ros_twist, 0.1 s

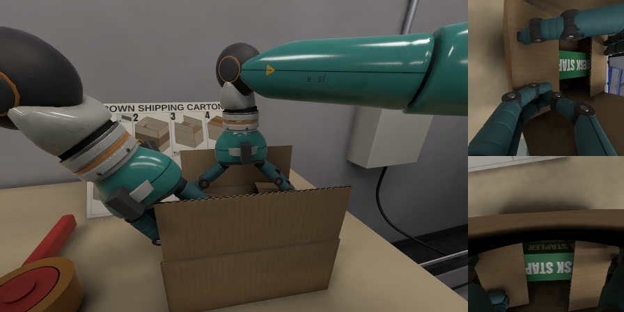R 504 -16 94, 2 -3 -100, 16 -99 3, 126, tips 0 -102 125, 12 104 127, -12 104 127. L 411 52 109, 26 -47 -84, 2 -87 49, 0, tips 0 2 143, 12 0 145, -12 3 144. Base. Head 0 20. Camera 200 0 302, 94 0 -34, 0 -100 0

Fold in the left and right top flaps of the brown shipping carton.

right_twist: {linear: {x: -0.001, y: 0.000, z: -0.003}, angular: {x: 0.00, y: 0.00, z: 0.00}}
right_gripper: {position: 0.126}
right_thumb: {thumb_x: 0.000, thumb_y: 0.000, thumb_z: 0.000}
right_index: {index_x: 0.000, index_y: 0.000, index_z: 0.000}
right_middle: {middle_x: 0.000, middle_y: 0.017, middle_z: -0.017}
left_twist: {linear: {x: 0.000, y: 0.000, z: 0.000}, angular: {x: 0.00, y: 0.00, z: 0.00}}
left_gripper: {position: 0.000}
left_thumb: {thumb_x: 0.000, thumb_y: 0.000, thumb_z: 0.000}
left_index: {index_x: 0.000, index_y: 0.000, index_z: 0.000}
left_middle: {middle_x: 0.000, middle_y: 0.000, middle_z: 0.000}
cmd_vel: {linear: {x: 0.000, y: 0.000}, angular: {z: 0.00}}
head: {pan: 0.00, tilt: 0.00}
